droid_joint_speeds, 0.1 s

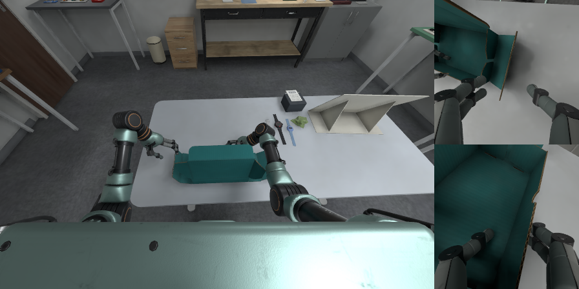R joints 22 -2 63 39 -90 -31, 516 -71 27, -7 65 -76, 87 41 27, 43, tips 0 -30 145, 12 31 147, -12 31 147. L joints 13 15 104 39 -115 -64, 453 231 141, -3 -34 -94, -22 92 -32, 67, tips 0 42 146, 12 -41 147, -12 -41 147. Torso joints 743. Base. Head 0 57. Camera 119 -1 741, 54 0 -84, 0 -100 0

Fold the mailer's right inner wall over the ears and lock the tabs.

[0.00, 0.00, 0.00, 0.00, 0.00, 0.00, 0.56, 0.000, 0.000, 0.000, 0.000, 0.000, 0.000, 0.000, 0.000, 0.000, 0.01, 0.18, -0.20, 0.54, 0.15, 0.68, 0.44, 0.000, 0.000, 0.000, 0.000, 0.000, 0.000, 0.000, 0.000, 0.000, 0.000, 0.000, 0.000, 0.00, 0.00, 0.00]
